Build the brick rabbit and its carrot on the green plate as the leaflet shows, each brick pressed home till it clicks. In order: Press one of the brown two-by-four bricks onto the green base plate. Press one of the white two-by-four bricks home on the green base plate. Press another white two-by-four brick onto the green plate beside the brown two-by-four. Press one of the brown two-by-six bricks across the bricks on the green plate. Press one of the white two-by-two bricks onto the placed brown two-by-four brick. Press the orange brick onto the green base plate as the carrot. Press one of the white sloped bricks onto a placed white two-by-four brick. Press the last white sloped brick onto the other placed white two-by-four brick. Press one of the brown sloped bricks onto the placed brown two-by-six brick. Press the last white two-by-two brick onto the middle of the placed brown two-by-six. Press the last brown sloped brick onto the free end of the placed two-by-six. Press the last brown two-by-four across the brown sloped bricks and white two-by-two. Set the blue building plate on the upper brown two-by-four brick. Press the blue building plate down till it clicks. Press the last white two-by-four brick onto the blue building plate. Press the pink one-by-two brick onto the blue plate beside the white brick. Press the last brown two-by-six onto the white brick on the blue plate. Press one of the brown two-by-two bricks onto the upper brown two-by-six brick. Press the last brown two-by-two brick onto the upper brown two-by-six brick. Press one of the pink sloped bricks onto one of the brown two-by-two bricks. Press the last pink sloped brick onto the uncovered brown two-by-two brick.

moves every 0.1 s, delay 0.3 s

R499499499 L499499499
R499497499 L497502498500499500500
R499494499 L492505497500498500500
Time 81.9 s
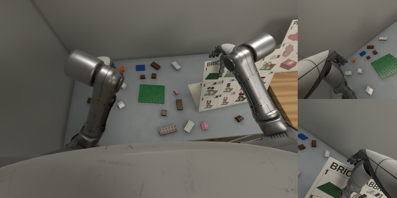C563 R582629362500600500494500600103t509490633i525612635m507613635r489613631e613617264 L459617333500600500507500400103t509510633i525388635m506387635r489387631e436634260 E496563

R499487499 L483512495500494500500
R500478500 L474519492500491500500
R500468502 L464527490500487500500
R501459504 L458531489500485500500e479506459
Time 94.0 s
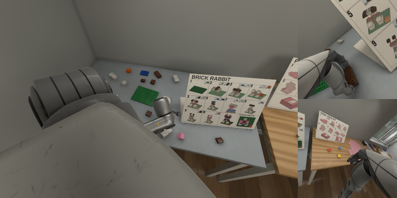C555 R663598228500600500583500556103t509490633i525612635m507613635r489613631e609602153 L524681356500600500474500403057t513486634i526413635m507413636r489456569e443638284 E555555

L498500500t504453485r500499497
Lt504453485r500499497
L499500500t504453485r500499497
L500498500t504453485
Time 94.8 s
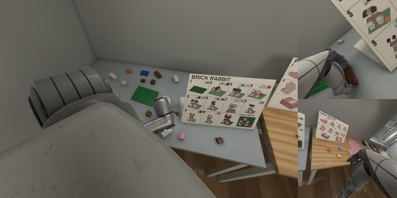C555 R663598228500600500583500556103t509490633i525612635m507613635r489613631e609602153 L524680356500600500474500403057t513486634i526413635m507413635r489455562e443638285 E555555

L480486520500502500500t504453485
L472489529500503500500t504453485
L466493536500504500500t504453485
L461495540500504500500t504453485e468483527
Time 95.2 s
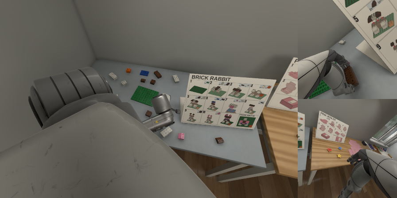C555 R663598228500600500583500556103t509490633i525612635m507613635r489613631e609602153 L521675359500600500473500404057t513486634i526413635m507413635r489454560e439636289 E555555

L460495540500504500500t504453485e467481527
L462495539500504500500t504453486e470480525
L463495538500504500500t504453486e473480523
L467497535t504453485e477481520
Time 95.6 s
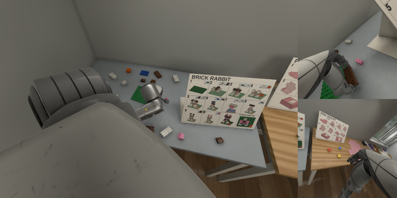C555 R663598228500600500583500556103t509490633i525612635m507613635r489613631e609602153 L508673374500600500468500405057t513486634i526413635m507413635r489454560e427630298 E555555

L472502528501502499500t504453485e483485515
L480507519501502500500t504453485e491491508
L489511510t504453485
L496510504t504453485
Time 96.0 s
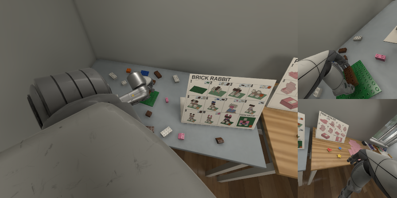C555 R663598228500600500583500556103t509490633i525612635m507613635r489613631e609602153 L495672387500600499464499407057t513486634i526413635m507413635r489454560e419624305 E555555

L499508500t504453485
L499504499t504453485
Lt504453485
Lt504453485
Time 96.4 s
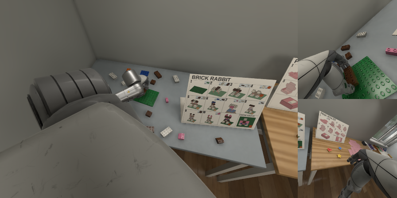C555 R663598228500600500583500556103t509490633i525612635m507613635r489613631e609602152 L490676393500600500462500408057t513486634i526413635m507413635r489454560e417622307 E555555

Lt504453485
Lt504453485
Lt504453485
Lt504453485
Lt504453485
Lt504453485
L500501500500500499500t504453485
L500503500499499499500t504453485
L499504499499499499500t504453485
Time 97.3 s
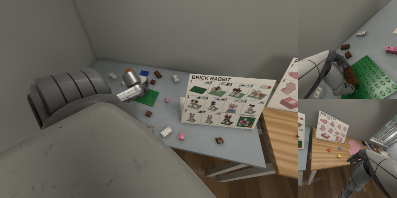C555 R663598228500600500583500556103t509490633i525612635m507613635r489613631e609602153 L490677393500600500462500407057t513486634i526413635m507413635r489454560e418622307 E555555

L499503499t503453485
L499502500t503453485
L499501501t503453486
Lt503453486
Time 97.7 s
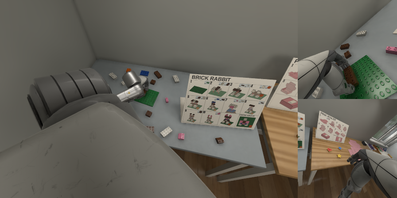C555 R663598228500600500583500556103t509490633i525612635m507613635r489613631e609602152 L490678392501600499463499407057t513486634i526413635m507413635r489454560e418623306 E555555

L501501500t503453486
L501501498t503453486
L499501497t503452486
L497501497t503453486
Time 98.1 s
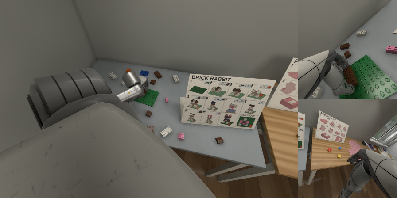C555 R663598228500600500583500556103t509490633i525612635m507613635r489613631e609602153 L490679393501600499463500407057t512487634i526414635m507413635r489454560e418623307 E555555

L496501500t503453486
L497502501t503453486
L499505500t503453486
L500508499t503452486
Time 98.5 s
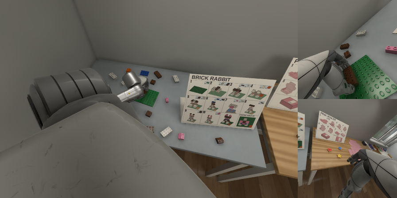C555 R663598228500600500583500556103t509490633i525612635m507613635r489613631e609602153 L490678392501600499463500407057t513486634i526413635m507413635r489454560e418623306 E555555

L500510499t503452485
L500513500t503452485
L499515500t505452485
L499514499t505452485
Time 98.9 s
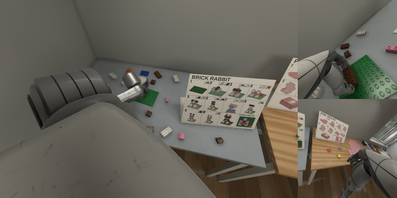C555 R663598228500600500583500556103t509490633i525612635m507613635r489613631e609602153 L490679393501600500463500407057t512487634i526414635m507414635r489454560e419623307 E555555

Lt505451485
L499512499t505451485
L499509499t505451485
L499506499t505451486
L499503499t505451486
L499502498t505451486
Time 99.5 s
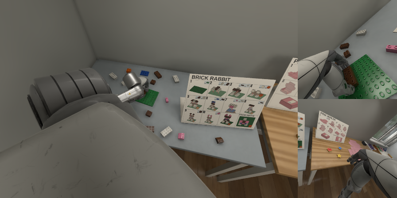C555 R664599228500600500583500556103t509490633i525612635m507613635r489613631e610602154 L490680394501600500463500407057t512488634i526415635m507415634r489454560e419624307 E555555

Lt505451485
Lt505451485
Lt505451485
Lt505451485
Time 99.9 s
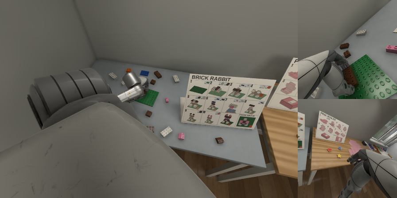C555 R664598228500600500583500556103t509490633i525612635m507613635r489613631e610602153 L490680393501600499463500407057t512488634i526415635m507415634r489454560e419623306 E555555

L499502499t502474496i499512498m500512497
Lt500501500i500501500m500501500
L499501499i500499500m500499500
hold
L499500499t500499500i500499500m500499500
L499499499t500500499i500499500
